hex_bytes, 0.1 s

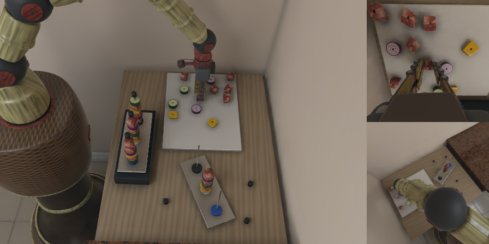R 83 1090 932, 0 100 0, 3 0 -100, 30. Base. Camera 1138, 1 81 58, 100 -1 0

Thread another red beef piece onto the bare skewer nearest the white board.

800800800800800800CAC800800800
